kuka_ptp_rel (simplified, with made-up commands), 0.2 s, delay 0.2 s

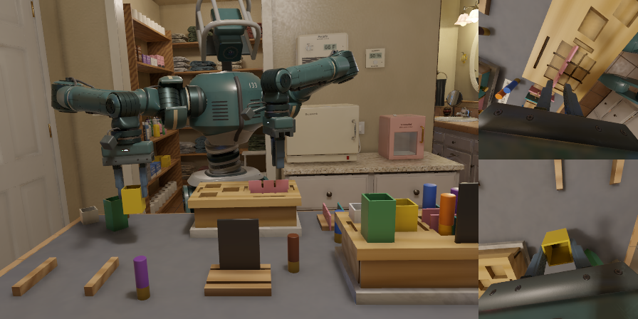R joints 114 73 -117 107 -85 83 47, 421 -380 141, 3 1 -100, -27 -96 -1, 43. L joints 107 10 -104 84 -72 82 -26, 460 -11 182, -1 1 -100, -99 13 1, 22. Torso joints 437. Base. Camera 1280 -406 365, -93 32 -18, 34 94 -4

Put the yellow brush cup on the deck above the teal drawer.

R: PTP_REL {A1 -0.08, A2 -5.36, A3 2.38, A4 3.20, A5 1.47, A6 0.06, A7 10.02}
R: GRIP(33.1)
L: PTP_REL {A1 0.04, A2 1.79, A3 -0.98, A4 0.39, A5 0.12, A6 -0.54, A7 6.59}
